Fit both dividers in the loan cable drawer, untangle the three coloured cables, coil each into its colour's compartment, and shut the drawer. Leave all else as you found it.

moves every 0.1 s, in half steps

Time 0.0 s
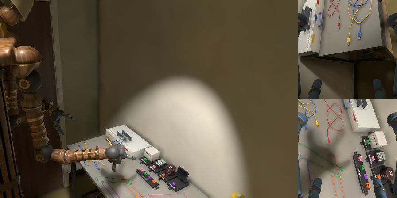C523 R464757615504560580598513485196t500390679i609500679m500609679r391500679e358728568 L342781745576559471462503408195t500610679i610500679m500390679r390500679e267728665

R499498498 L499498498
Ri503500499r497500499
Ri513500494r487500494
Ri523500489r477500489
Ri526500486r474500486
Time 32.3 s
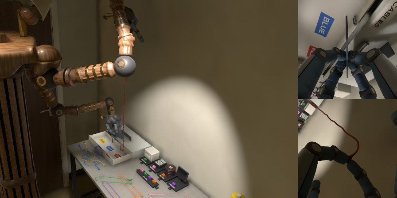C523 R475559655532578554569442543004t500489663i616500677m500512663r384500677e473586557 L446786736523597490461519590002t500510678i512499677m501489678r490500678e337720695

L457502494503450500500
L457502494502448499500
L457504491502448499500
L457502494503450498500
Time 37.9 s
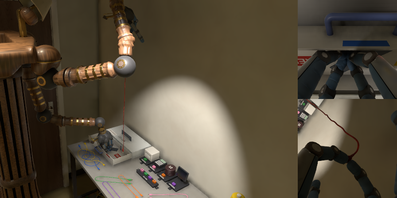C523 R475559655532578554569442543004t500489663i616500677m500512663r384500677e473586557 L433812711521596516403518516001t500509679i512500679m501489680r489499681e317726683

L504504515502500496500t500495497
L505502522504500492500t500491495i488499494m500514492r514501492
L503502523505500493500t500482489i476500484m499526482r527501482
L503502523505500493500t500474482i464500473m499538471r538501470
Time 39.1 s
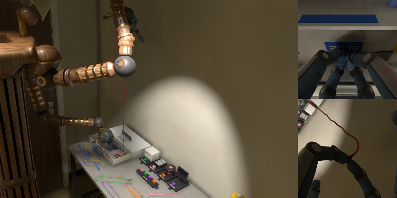C523 R475559655532578554569442543004t500489663i616500677m500512663r384500677e473586557 L438812725534591525406530519000t500507679i511500679m501490680r490498680e314726684

L498500507
Lr540502469
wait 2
L498496504
L497486510
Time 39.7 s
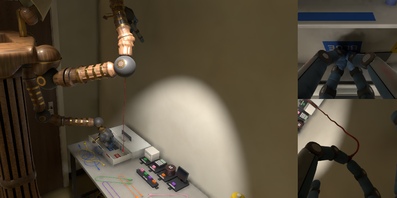C523 R475559655532578554569442543004t500489663i616500677m500512663r384500677e473586557 L438811725534591525406530519000t500507679i511499679m501490680r490498681e314726684

L497484522
L499492534
L499502531
L499510518
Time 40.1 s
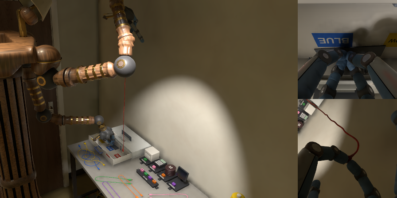C523 R475559655532578554569442543004t500489663i616500677m500512663r384500677e473586557 L438810731534591525406530519000t500507679i511499679m501490680r490498681e315726685

L497512502
L491506489
L487506480i463501472
L487504477
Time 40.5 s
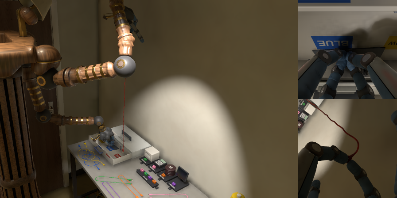C523 R475559655532578555569442543004t500489663i616500677m500512663r384500677e473586557 L437811730534591525407530519000t500507679i511499679m501490680r490498681e314726684

L487504477
L487506480500500500500
L490506485
hold
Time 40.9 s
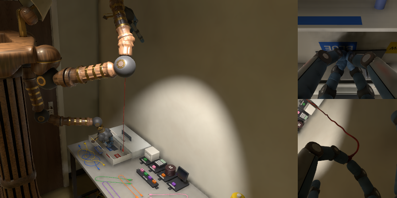C523 R475559655532578554569442543004t500489663i616500677m500512663r384500677e473586557 L436811726534590525407530519000t500507679i511499679m501490680r490498681e312727684

L495506497
hold
hold
L496494498
L496476498
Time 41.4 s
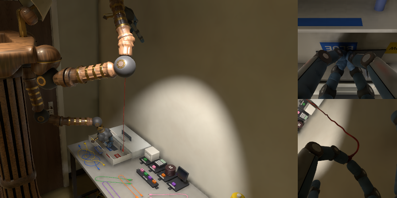C523 R475559655532578554569442543004t500489663i616500677m500512663r384500677e473586557 L435810726534591525406530519000t500507679i511499679m501490680r490498681e311727683

L503448500t500479485i468501477m499533475r534502474
L509422505t500496493i488501489m499513488r513502488
L517408509t500516500i509500498m499490497r490502497
L524402511t500518500i515500500m499483499r483501499
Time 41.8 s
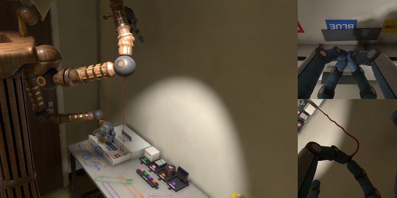C523 R475559655532578555569442543004t500489663i616500677m500512663r384500677e473586557 L439793727534591525407530519007t500515678i514501677m501488676r487500677e312727684

L531406516500510503500i514499502
L536416523501522507500
L536444525500534513500
L531478526500546513500t500501500
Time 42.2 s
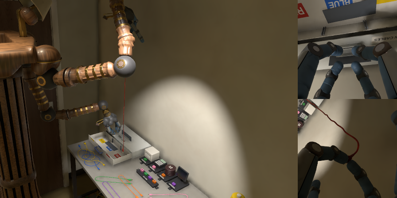C523 R475559655532578554569442543004t500489663i616500677m500512663r384500677e473586557 L447778731532593518411524538032t500526679i526500679m500474678r473500679e323725686

L527498527500550513500
L524502527499552511500
L526502526497552510500e561478523
L526502526498552507500e561474525
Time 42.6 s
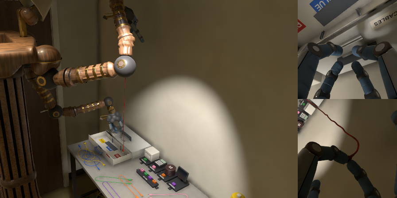C523 R475559655532578554569442543004t500489663i616500677m500512663r384500677e473586557 L453779737529596504431518570033t500527679i526500679m500473679r473500679e335721692

L526502523497552505500
L524502527498552504500
L524502527498552501500
L524502527494552499500
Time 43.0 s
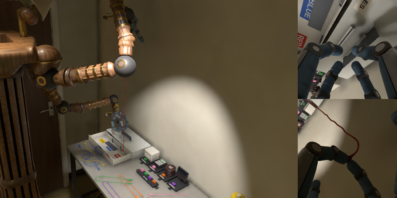C523 R475559655532578555569442542004t500489663i616500677m500512663r384500677e473586557 L459780742525596490465518592033t500527679i526500679m500473679r473500679e346714700

L523502525493552498500
L524502524496552495500
L523502523496548495500
L519500521495542494500
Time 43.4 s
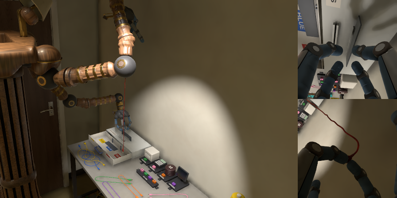C523 R475559655532578554569442543004t500489663i616500677m500512663r384500677e473586557 L465781747521595477502523597033t500527679i526500679m500473679r473500679e357705710

L514500517497532492500
L507500512499522496500
L502498506499512498500
hold
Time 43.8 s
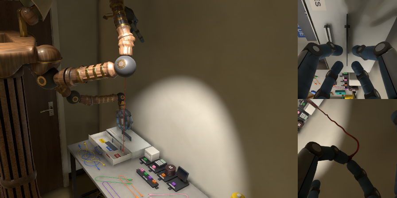C523 R475559655532578554569442543004t500489663i616500677m500512663r384500677e473586557 L467781749520594472517525595033t500527679i526500679m500473679r473500679e363699716

hold
hold
hold
L500512497
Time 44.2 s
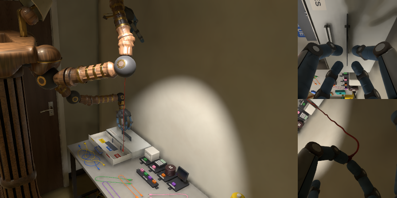C523 R475559655532578554569442543004t500489663i616500677m500512663r384500677e473586557 L467782749520594472517524595033t500527679i526500679m500473679r473500679e363699716

L504526492
L506536488
L504540486
L503534488
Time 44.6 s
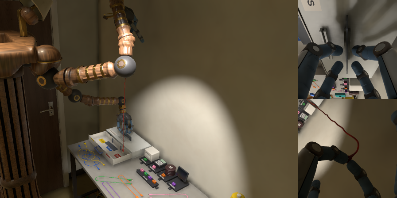C523 R475559655532578554569442543004t500489663i616500677m500512663r384500677e473586557 L469791746520594472517525595033t500527679i526500679m500473679r473500679e366696717

L501524492
L498512494
hold
L496496501
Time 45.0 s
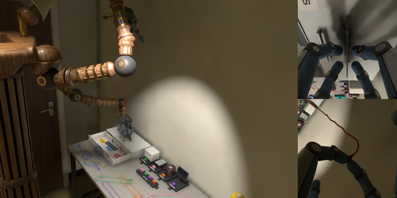C523 R475559655532578554569442543004t500489663i616500677m500512663r384500677e473586557 L470793746520594472517524595033t500527679i526500679m500473679r473500679e367695717

Lt500497500i497500500m500502500r503500500
Lt500495500i494500500m500504500r505500500
Lt500495500m500504500r505500500
Lt500495500i494500500m500505500r506500500
Lt500495500i494500500m500505500r506500500
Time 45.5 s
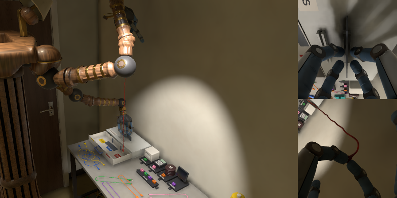C523 R475559655532578554569442543004t500489663i616500677m500512663r384500677e473586557 L470793746520594472517524595024t500521679i521500679m500477679r478500679e367695717

Lt500495500i494500500m500505500r506500500
Lt500495500i493500499m500505500r506500499
Lt500495500i493500499m500505500r506500499
Lt500495500i494500500m500505500r506500500
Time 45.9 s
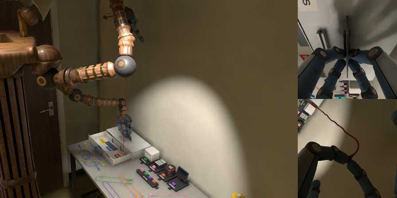C523 R475559655532578554569442543004t500489663i616500677m500512663r384500677e473586557 L470793746520594472517524595012t500515679i514500679m500483679r485500679e367695717

Lt500494500i499500500m500505500r503500500
Lt500500499i500501499m500506500r500500499
Lt500494496i489501494m500508495r509500495
Lt500485490i475502485m499520486r522500486
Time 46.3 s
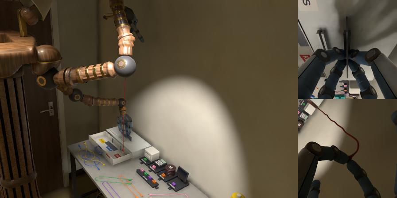C523 R475559655532578554569442543004t500489663i616500677m500512663r384500677e473586557 L470793746520594472517524595007t500513679i513499680m501487680r487500679e367695717

Lt500476485i465501476m499530477r533499477
Lt500475484i464501473m499533475r534499475
Lt500477484i465502473
hold
Li465503474
hold
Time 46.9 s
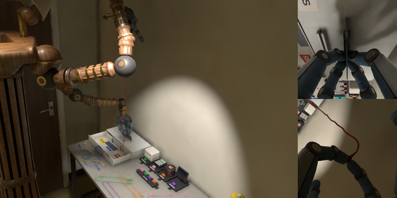C523 R475559655532578554569442543004t500489663i616500677m500512663r384500677e473586557 L470793746520594472517524595003t500510678i511498679m500488678r490500678e367695717

L494494499
L494480499
L495466497
L490464487501488502500
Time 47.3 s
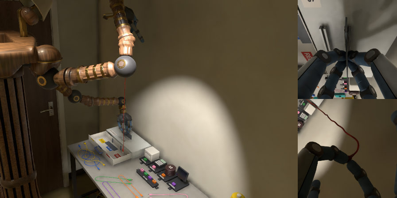C523 R475559655532578554569442543004t500489663i616500677m500512663r384500677e473586557 L469788745521594473516524596003t500510678i511498679m500488678r490500678e365697716

L481470477502474506500
L473486463503462508500
L470496452503454508500
L467502452503450508500
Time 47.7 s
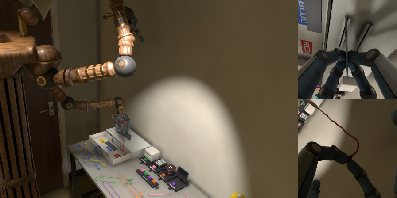C523 R475559655532578554569442543004t500489663i616500677m500512663r384500677e473586557 L464786737522596483484521596003t500510678i511498679m500488678r490500678e355708706

L468502454504450505500
L467504452504450505500e459534448
L467504452502448503500i465504474m500533475r532498476
L467504452503448500500
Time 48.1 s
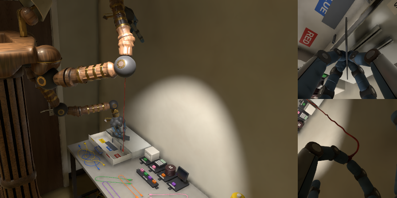C523 R475559655532578554569442543004t500489663i616500677m500512663r384500677e473586557 L458786727524597495447518583003t500510678i511498679m500488678r490500678e344717694

L468502454503450500500
L468502454502450499500
L470502452502450496500
L469504451503450495500
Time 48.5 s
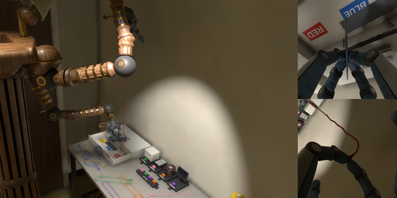C523 R475559655532578554569442543004t500489663i616500677m500512663r384500677e473586557 L451787716526596507420518557003t500510678i511498679m500488678r490500678e332722687

L467502452502450493500
L468502454501450492500
L472504458501454492500
L477514467499464493500
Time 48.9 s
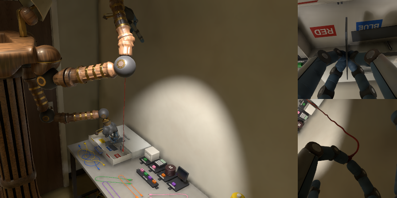C523 R475559655532578554569442543004t500489663i616500677m500512663r384500677e473586557 L445788707527594518406523525003t500510678i511498679m500488678r490500678e323725682

L483528478501476494500i465505474r532498477
L491532489500488497500
L495528497
L497514500
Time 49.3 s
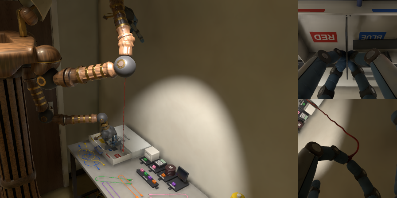C523 R475559655532578554569442543004t500489663i616500677m500512663r384500677e473586557 L444795704527594520405524517003t500510678i511498679m500488678r490500678e320726681

hold
hold
L496498501
hold
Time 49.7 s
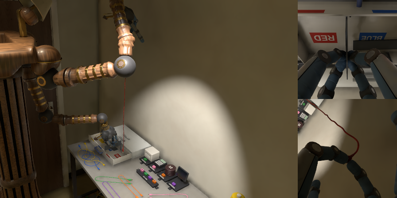C523 R475559655532578554569442543004t500489663i616500677m500512663r384500677e473586557 L444795704528594520405524518003t500510678i511498679m500488678r490500678e320726681

hold
L498506504498500501500
L497512505498502504500
L495514504i465506473m500533474
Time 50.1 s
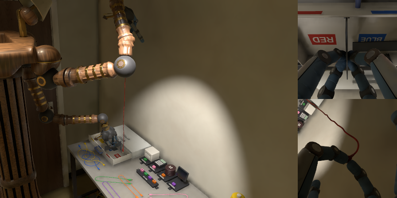C523 R475559655532578554569442543004t500489663i616500677m500512663r384500677e473586557 L444797705526595519404523518003t500510678i511498679m501488678r490500678e321725681

L496514501500500500500
hold
L497500500
Lr531497477
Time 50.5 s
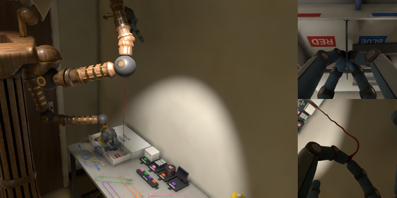C523 R475559655532578554569442543004t500489663i616500677m500512663r384500677e473586557 L444799705526595519404523518002t500510678i511498679m501488678r490500678e321725681

hold
hold
L497512500
L497524500
L497530500
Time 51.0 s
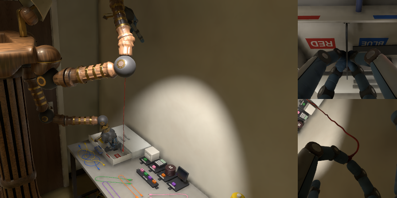C523 R475559655532578554569442543004t500489663i616500677m500512663r384500677e473586557 L444802705526595519404523518002t500510678i511498679m501488678r490500678e321725681

L496530501
L496528501
L498522501
L497512500t501477484i465507473
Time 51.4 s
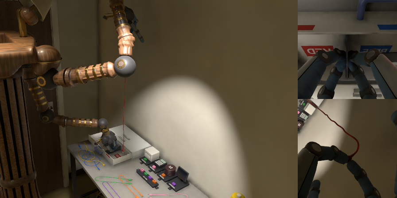C523 R475559655532578554569442543004t500489663i616500677m500512663r384500677e473586557 L444808705526595519404523518002t500510678i511498679m501488678r490500678e322725681

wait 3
L496504501t501483489i473504482m500526482r524497484
Lt500494497i490502495m500509495r509499496
Lt500501500i501500500m500499500r499500500
Lt500501500
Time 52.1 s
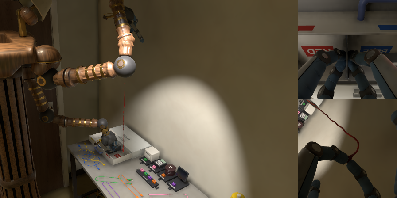C523 R475559655532578555569442543004t500489663i616500677m500512663r384500677e473586557 L444808705526594519404523518005t500511679i512498679m501486678r489500679e322725681

Lt500502499i501501499m500499499r498500499
L498502501t500502499i502501499m500499499r498500499
Lt500505499i506501499m500496499r495500499
Lt500506500i506502499m499495500r494500500
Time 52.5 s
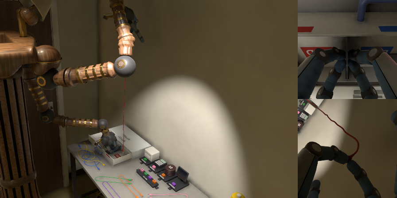C523 R475559655532578554569442543004t500489663i616500677m500512663r384500677e473586557 L444809705526595519404523518011t500515678i515498678m501484678r486500678e322725682

Lt500504501i505502500m499495501r495500501
Li502501501m499499501
L497494500r499500501
L497480500
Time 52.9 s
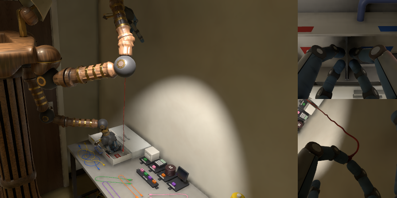C523 R475559655532578554569442543004t500489663i616500677m500512663r384500677e473586557 L444808705526595519404523518018t500519679i519500679m500481679r481500678e322725681

L497462500
L497440500
L494424502
L482418509
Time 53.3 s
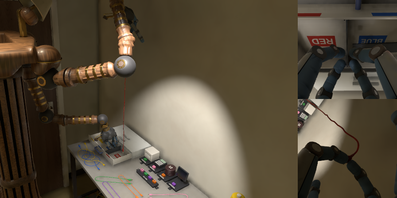C523 R475559655532578555569442543004t500489663i616500677m500512663r384500677e473586557 L444796705527594519404523518018t500519679i519500679m500481678r481500679e320726681

L464422519
L441438532
L421454542
L418462545
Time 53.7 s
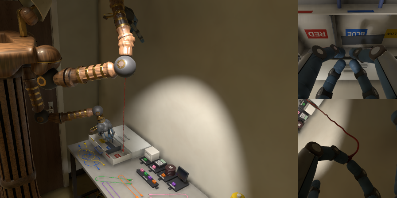C523 R475559655532578555569442543004t500489663i616500677m500512663r384500677e473586557 L432782711527594519404523518018t500519679i519500679m500481678r481500679e310727682

L426468539
L444478529
L462486520
L480492511
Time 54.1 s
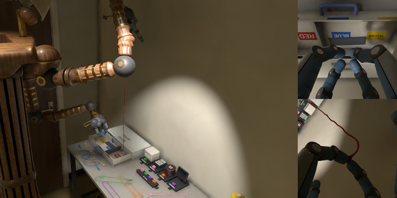C523 R474559655532578555569442543004t500489663i616500677m500512663r384500677e473586557 L419776717527594519404523518018t500519679i519500679m500481678r481500679e300728682

hold
hold
hold
Lt500501501i501500500m500499501
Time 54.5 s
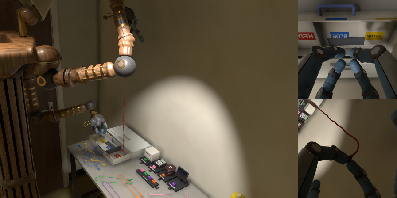C523 R475559655532578554569442543004t500489663i616500677m500512663r384500677e473586557 L419776718526595519404523518018t500519679i519500679m500481678r481500679e300728682

Lt500513505i517500506m500487505r483500506
Lt500543509i552500510m500458509r440500509
Lt500569505i598500496m500429504r408500499
Lt500565499i604500477m500424496r396500475
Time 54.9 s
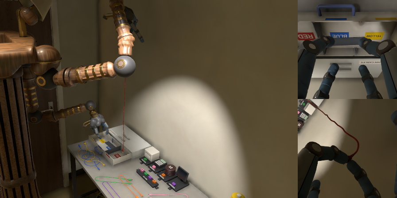C523 R475559655532578554569442543004t500489663i616500677m500512663r384500677e473586557 L419776718526595519404523518095t500560688i568500689m500444688r429500689e300728682

Lt500550491i577500469m500446491r427500471
Li536500478
Li513500489r486500489
Li506500495r494500495
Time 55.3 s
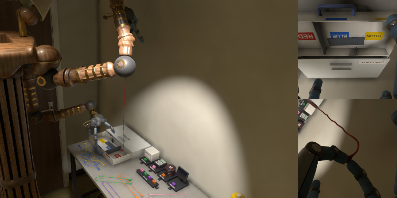C523 R475559655532578554569442543004t500489663i616500677m500512663r384500677e473586557 L419776718526595519404523518195t500609680i642500661m500392679r357500660e300728682

hold
Lr495500496
hold
L498498504497502500500t500492500m500506500r499500499
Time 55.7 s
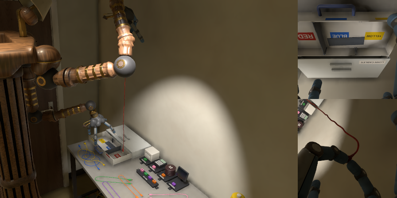C523 R475559655532578554569442543004t500489663i616500677m500512663r384500677e473586557 L419776718526595519404523518195t500610679i646500658m500391679r354500658e300728682

L500500510493508498500t500488500m500512500
L501500517488516497500t500489500m500512500
L503500523481522495500t500492500m500512500
L505500529477528490500t500494500m500512500
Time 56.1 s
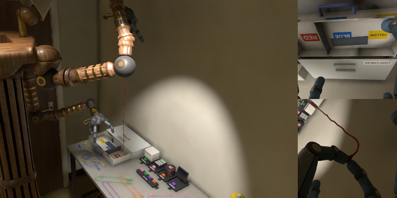C523 R475559655532578555569442543004t500489663i616500677m500512663r384500677e473586557 L420776721530595507407527526172t500597679i646500658m500404679r354500658e301728683

L505502535473534488500t500495500m500512500
L507502538472536484500t500495500m500512500
L507502538472536481500t500493500m500512500
L506502536474534480500t500492500m500505500
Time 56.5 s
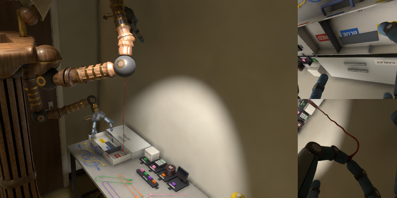C523 R475559655532578554569442543004t500489663i616500677m500512663r384500677e473586557 L422777727538590478421544543150t500589679i646500658m500419679r354500658e308727687

L507502538474534477500t500492500m500505500
L507504538473532476500t500492500m500504500
L506504536474530474500t500492500
L506506536478528472500t500501500m500505500
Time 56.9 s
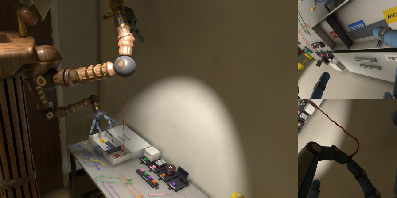C523 R475559655532578554569442543004t500489663i616500677m500512663r384500677e473586557 L425778735545574451444567549134t500579679i646500658m500424679r354500658e319725694

L507508535479526471500t500492500i497500502m500518499r503500503e569474548
L508518529483520475500t500499499i500501500m501500500r500500499
L509534518490512485500t500497499i501500499m500496500r499500499
L507542512495504494500t500499499m500492500
